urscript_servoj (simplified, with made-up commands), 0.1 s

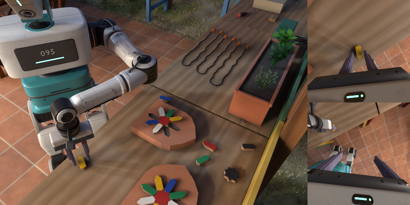R joints 158 49 -117 107 -42 105 -126, 320 -240 1155, 0 0 -100, 0 -100 0, 128. L joints 90 14 -94 93 -90 87 83, 432 9 848, 0 0 -100, 7 -100 0, 40. Torso joints 300. Base. Camera 984 56 1620, -66 29 -70, 39 92 1
right: servoj([2.7537, 0.8561, -2.0360, 1.8655, -0.7404, 1.8312, -2.2008])
right: rq_move(0)
left: servoj([1.5785, 0.2493, -1.6353, 1.6306, -1.5694, 1.5101, 1.4550])
left: rq_move(175)
set_torso([0.300])
set_base([0.000, 0.000, 0.0000])

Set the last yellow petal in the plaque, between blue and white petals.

left: servoj([1.5690, 0.2476, -1.6427, 1.6271, -1.5778, 1.5022, 1.4537])
left: rq_move(227)
set_base([0.000, 0.000, 0.0002])
